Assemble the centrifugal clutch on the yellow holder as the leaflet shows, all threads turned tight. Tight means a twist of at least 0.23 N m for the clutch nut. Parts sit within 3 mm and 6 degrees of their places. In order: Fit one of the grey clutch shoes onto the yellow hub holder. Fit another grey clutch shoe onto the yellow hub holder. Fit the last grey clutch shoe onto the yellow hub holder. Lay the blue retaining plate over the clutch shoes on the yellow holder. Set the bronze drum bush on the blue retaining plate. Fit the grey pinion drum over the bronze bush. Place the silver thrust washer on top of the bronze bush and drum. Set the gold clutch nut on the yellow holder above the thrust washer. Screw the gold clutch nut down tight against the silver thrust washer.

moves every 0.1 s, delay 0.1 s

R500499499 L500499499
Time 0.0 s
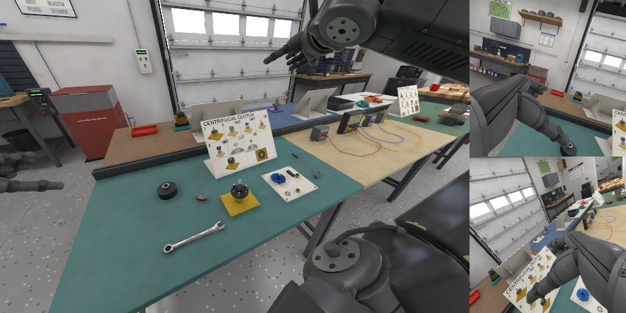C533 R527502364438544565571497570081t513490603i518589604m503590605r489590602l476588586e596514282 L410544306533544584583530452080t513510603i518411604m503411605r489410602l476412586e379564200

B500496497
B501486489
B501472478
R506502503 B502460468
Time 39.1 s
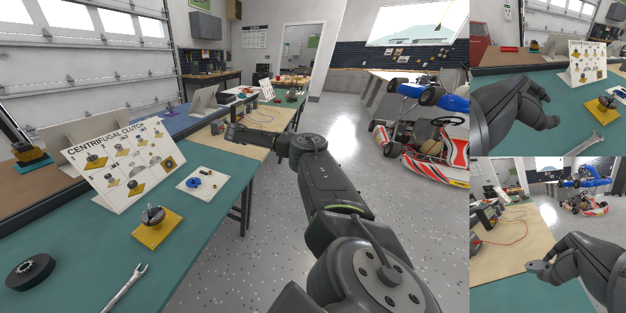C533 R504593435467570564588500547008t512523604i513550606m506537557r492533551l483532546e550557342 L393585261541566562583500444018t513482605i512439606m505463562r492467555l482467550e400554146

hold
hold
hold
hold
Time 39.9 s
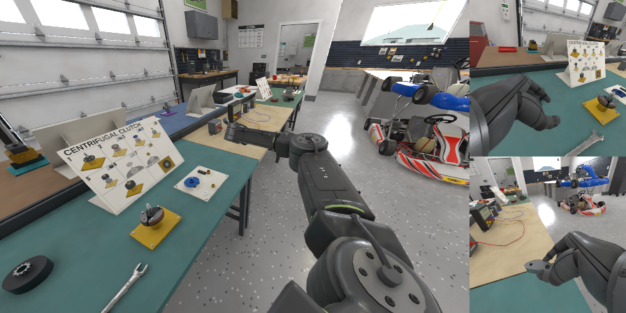C533 R504594434467570563588500547008t512523604i513550606m506537557r492533551l483532546e549556341 L393585260541567562583501444018t513482605i512439606m505463562r492467555l482467550e399554144

hold
R493500490500497500500
R485501481500493500500
R474503468500489500500
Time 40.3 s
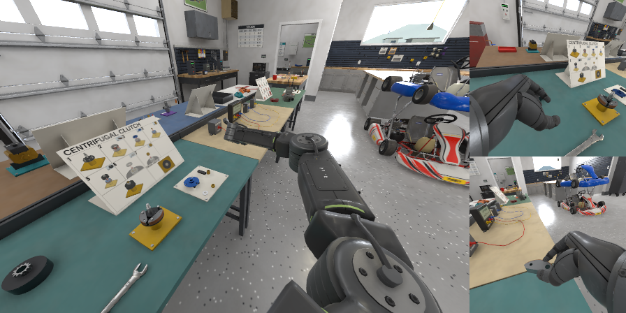C533 R502594432465570562587500549008t512523604i513550606m506537557r492533551l483532546e550556340 L393585260541567562583501444018t513482605i512439606m505463562r492467555l482467550e399554144

R466504459500485500500
R461505452500482500500e514501496
R457506448500480500500e511499496
R455507446500480500500e508499498
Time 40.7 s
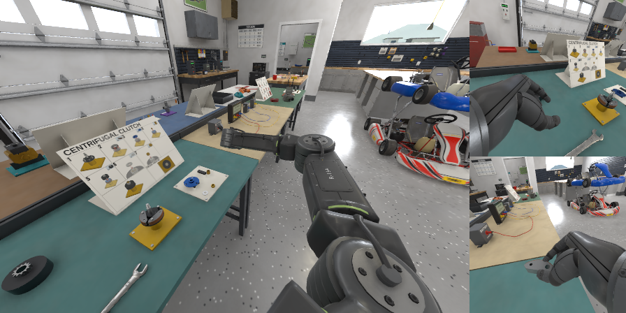C533 R492595421457570557579500561008t512523604i513550606m506537557r492533551l483532546e555557339 L393585260541567562583501444018t513482605i512439606m505463562r492467555l482467550e399554144

R454507445500479501500e503500499
R454507445499479501500
R454507445499479500500
R454507445499479500500
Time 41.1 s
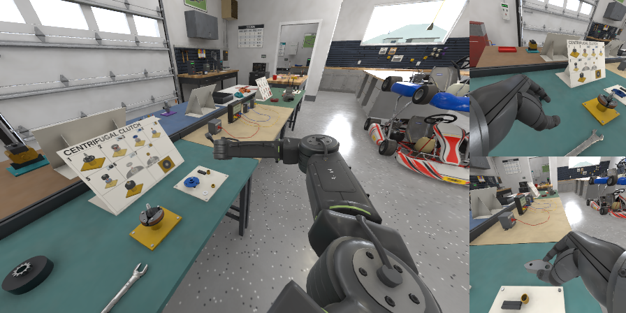C533 R478598404445570546564500577008t512523604i513550606m506537557r492533551l483532546e556557339 L393585260541567562583500444018t513482605i512439606m505463562r492467555l482467550e399554144

R454507445500479500500e489503503
R454507445500479500500e486500504
R454507445500479500500
R454506445499479500500
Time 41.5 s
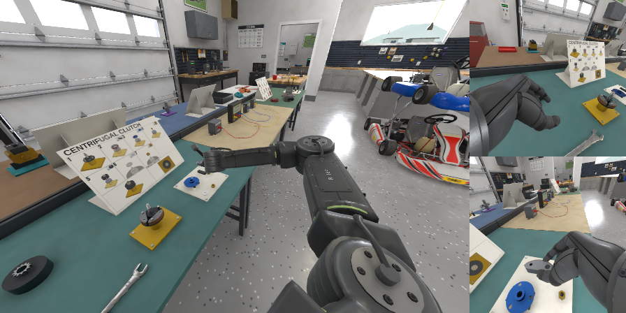C533 R461600385436570532544499590008t512523604i513550606m506537557r492533551l483532546e552558340 L393585260541567562583501444018t513482605i512439606m505463562r492467555l482467550e399554144

R454507445499479500500
R454506446499479501500e474502504
R454506447500480501500
R456506448500481501500
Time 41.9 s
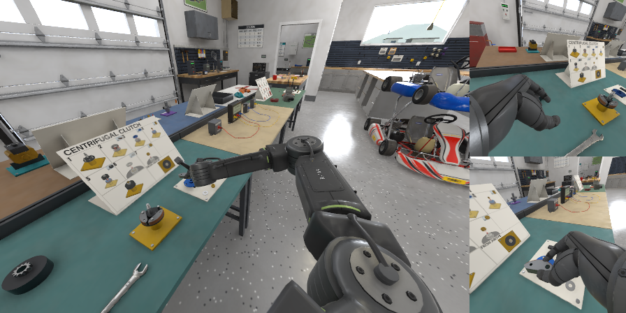C533 R448602370431570518525500597008t512523604i513550606m506537557r492533551l483532546e544558342 L393585260541567562583501444018t513482605i512439606m505463562r492467555l482467550e399554144

R459507449500481500500
R464508453500483500500e473505501
R469508458500484500500e475505500
R477509464500487500500e481503500
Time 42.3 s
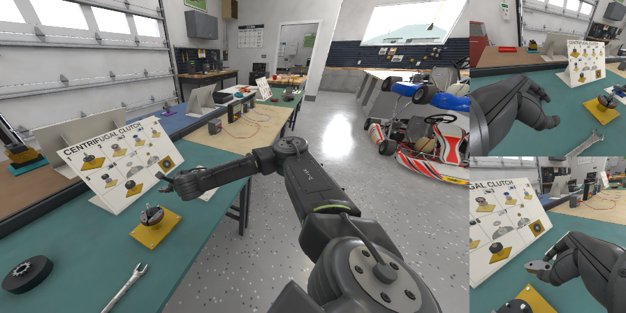C533 R433605353429570503504500600008t512523604i513550606m506537557r492533551l483532546e536560342 L393585260541567562583501444018t513482605i512439606m505463562r492467555l482467550e399554145

R485509471499490500500
R492506480
R497503489
R500500495500499501500
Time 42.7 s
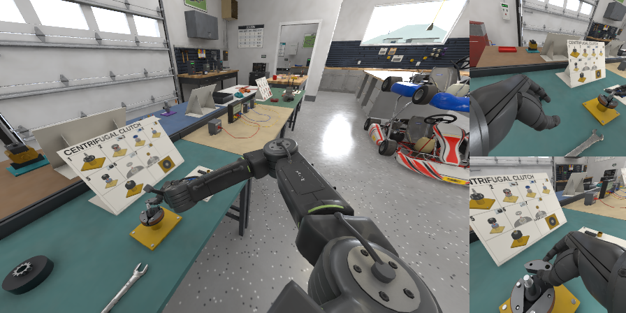C533 R429608345429570497496500600008t512523604i513550606m506537557r492533551l483532546e532561342 L393585260541567562583500444018t513482605i512439606m505463562r492467555l482467550e399554145

hold
R501499500
hold
R501500500
R502502499499504503500
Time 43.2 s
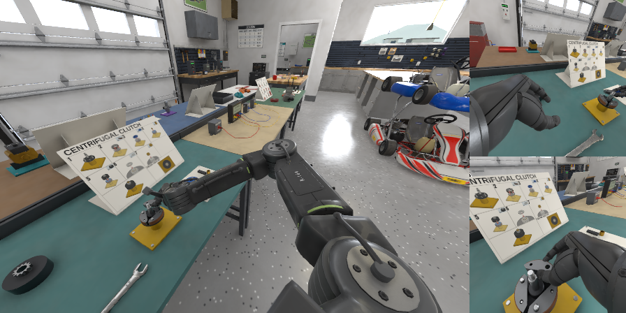C533 R429608345428570497496500600008t512523604i513550606m506537557r492533551l483532546e532562342 L393585260541567562583501444018t513482605i512439606m505463562r492467555l482467550e399554144

R502504499498508506500
R502506499498507506500
R501507499
R501507499
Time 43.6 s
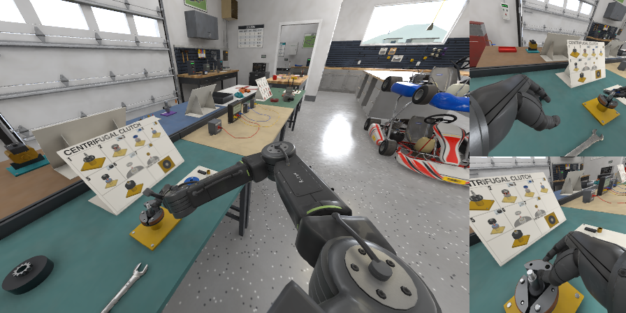C533 R429609345425566500502502600008t512523604i513550606m506537557r492533551l483532546e532565342 L393585260541567562583501444018t513482605i512439606m505463562r492467555l482467550e399554145

R501507499500501501500
R501506499
R501506499
hold
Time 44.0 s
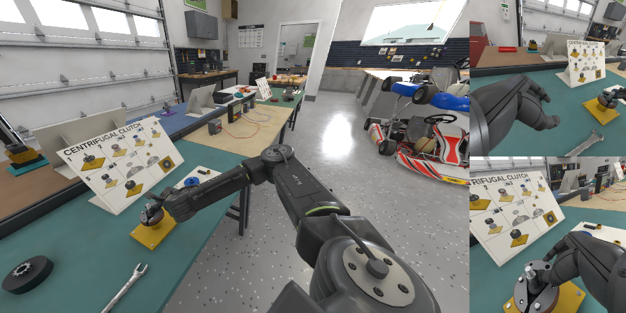C533 R429612345424565501503502600008t512523604i513550606m506537557r492533551l483532546e531566342 L393585260541567562583501444018t513482605i512439606m505463562r492467555l482467550e399554144

hold
hold
hold
R500500500t502511497i502489496l499500500
R500500501t501504499i501496499l499500500
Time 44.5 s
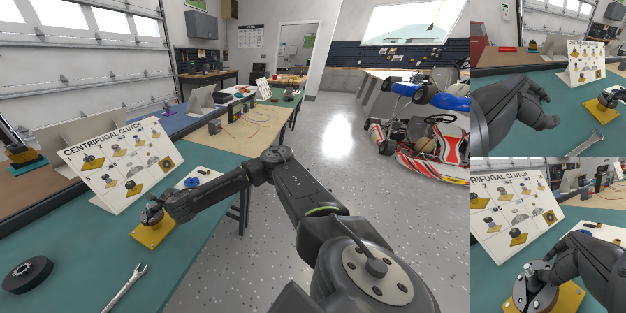C533 R429613345424565501503502600008t512523604i513550606m506537557r492533551l483532546e531567341 L393585260541567562583501444018t513482605i512439606m505463562r492467555l482467550e399554144

R501500502t500499500i500501500l501500500
R502498503t500499500l501500500
R508493504t500498500i500502500
R515486504t500498500i500502500e516488502
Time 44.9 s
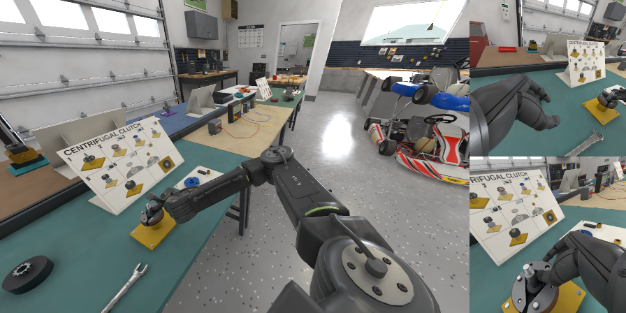C533 R430612346424565501503502600012t512520604i513552606m506537557r492533551l483532546e532567342 L393585260541567562583500444018t513482605i512439606m505463562r492467555l482467550e399554145

R521478504t500496500i499507500m500500501r500500501l500500501
R522472503t500495500i499508500m500499503r500500502
R511465500t501498500r500501503l500500501
R497460497t500501500m500499503r500501503l500500501
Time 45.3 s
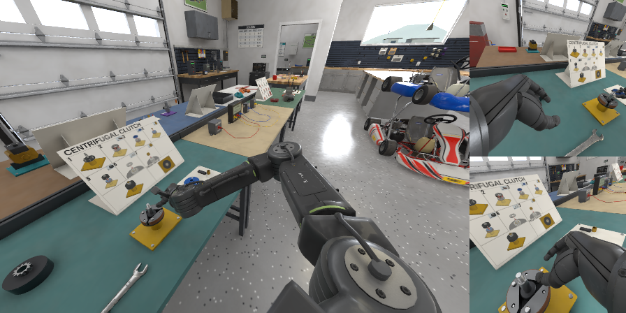C533 R435605347424565501503502600019t512516604i512560606m506536560r492534553l482532547e538562342 L393585260541567562583501444018t513482605i512439606m505463562r492467555l482467550e399554145

R484463494t500502500m500500502r500500502l500500501e485482502
R480470493r500500502l500500501e479484500
R484480494m500501501l500500501
hold
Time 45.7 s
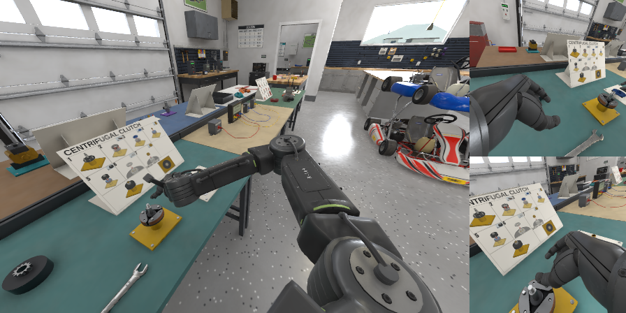C533 R431595345424565501503502600018t512518604i512561606m506536561r492534555l482532548e534557342 L393585260541567562583500444018t513482605i512439606m505463562r492467555l482467550e399554145

Rl500500501
hold
Rl500501501
hold
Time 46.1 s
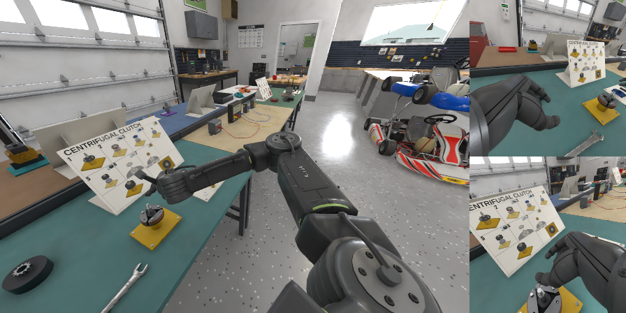C533 R429593345424565501503502600018t512518604i512561606m506537562r492534555l482533549e533556342 L393585260541567562583501444018t513482605i512439606m505463562r492467555l482467550e399554145

B500499500
B504491499
B510477499
B515465498
B515463498
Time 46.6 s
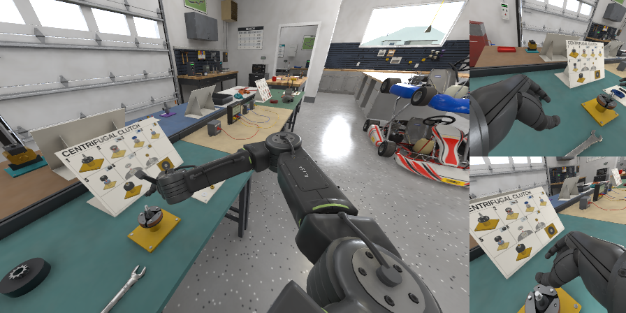C533 R430593346424565501503502600018t512518604i512561606m506537562r492534555l482533550e534556344 L393585261541566562583500444018t513482605i512439606m505463562r492467555l482467550e399554147

B512470498
B507485499
hold
hold
